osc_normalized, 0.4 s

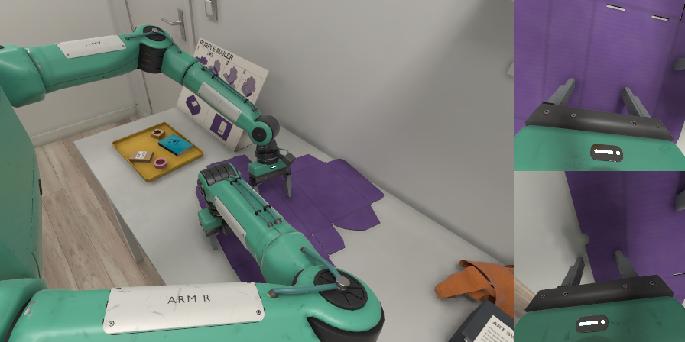R 463 -13 14, 5 0 -100, 100 -1 5, 61. L 644 58 17, 0 -35 -94, -100 1 0, 92. Base. Camera 294 -460 660, 37 66 -65, 88 -47 2

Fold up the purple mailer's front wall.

[0.095, -0.006, 0.025, 0.000, 0.000, 0.000, -0.10, -0.002, -0.001, 0.001, 0.000, 0.000, 0.000, -0.67, 0.000, 0.000, 0.000]
